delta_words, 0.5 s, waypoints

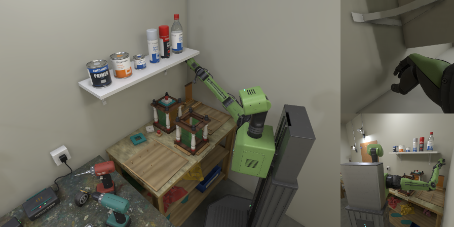R 113 668 1638, -18 18 97, -59 -81 4, 26, tips 15 26 124, 24 67 125, 6 68 125, -10 40 66. Base. Camera 1067, -3 58 81, 100 5 0

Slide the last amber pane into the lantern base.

R right 6 down 64 away 28 tipnear 24 cw 13 tipright 6 close 1t500500500r500500500 B500500500
